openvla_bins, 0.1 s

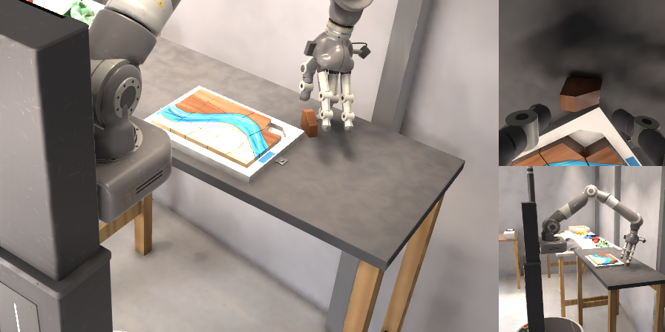R 151 -150 1656, -25 81 52, 34 58 -74, 62, tips 0 -44 176, 30 123 159, 0 41 178, -30 124 157. Base. Camera 926, 9 -80 -59

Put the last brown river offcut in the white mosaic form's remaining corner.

128 129 129 125 124 133 105 128 128 128 128 128 128 128 128 128 128 128 128 128 128 128
